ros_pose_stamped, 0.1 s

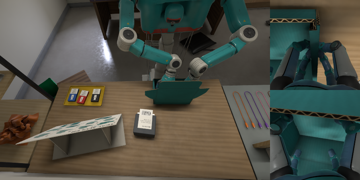R 493 -75 47, 39 -20 -90, 69 71 14, 105, tips 0 -62 122, 57 0 123, 0 57 123, -58 0 123. L 483 82 38, 11 -1 -99, -67 73 -8, 10, tips 0 11 121, 12 0 122, 0 -12 123, -12 0 122. Base. Camera 935 -213 810, -52 -6 -85, 0 100 -7
right_pose: {position: {x: 0.4932, y: -0.0750, z: 0.0468}, orientation: {x: 0.383, y: 0.895, z: -0.016, w: 0.227}}
right_gripper: {position: 0.1053}
right_thumb: {thumb_x: 0.0000, thumb_y: -0.0620, thumb_z: 0.1224}
right_index: {index_x: 0.0572, index_y: 0.0000, index_z: 0.1230}
right_middle: {middle_x: 0.0000, middle_y: 0.0567, middle_z: 0.1233}
right_ring: {ring_x: -0.0576, ring_y: 0.0000, ring_z: 0.1227}
left_pose: {position: {x: 0.4828, y: 0.0819, z: 0.0375}, orientation: {x: -0.364, y: 0.930, z: -0.025, w: 0.049}}
left_gripper: {position: 0.0098}
left_thumb: {thumb_x: 0.0000, thumb_y: 0.0114, thumb_z: 0.1210}
left_index: {index_x: 0.0118, index_y: 0.0000, index_z: 0.1225}
left_middle: {middle_x: 0.0000, middle_y: -0.0118, middle_z: 0.1226}
left_ring: {ring_x: -0.0121, ring_y: 0.0000, ring_z: 0.1223}
base: {forward: 0.0000, left: 0.0000, turn_left: 0.000}

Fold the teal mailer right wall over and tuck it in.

right_pose: {position: {x: 0.4928, y: -0.0748, z: 0.0484}, orientation: {x: 0.387, y: 0.895, z: -0.018, w: 0.223}}
right_gripper: {position: 0.1008}
right_thumb: {thumb_x: 0.0000, thumb_y: -0.0573, thumb_z: 0.1232}
right_index: {index_x: 0.0570, index_y: 0.0000, index_z: 0.1228}
right_middle: {middle_x: 0.0000, middle_y: 0.0570, middle_z: 0.1233}
right_ring: {ring_x: -0.0573, ring_y: 0.0000, ring_z: 0.1227}
left_pose: {position: {x: 0.4834, y: 0.0833, z: 0.0331}, orientation: {x: -0.362, y: 0.931, z: -0.021, w: 0.048}}
left_gripper: {position: 0.0002}
left_thumb: {thumb_x: 0.0000, thumb_y: -0.0098, thumb_z: 0.1059}
left_index: {index_x: -0.0221, index_y: 0.0000, index_z: 0.0927}
left_middle: {middle_x: 0.0000, middle_y: 0.0232, middle_z: 0.0926}
left_ring: {ring_x: 0.0220, ring_y: 0.0000, ring_z: 0.0933}
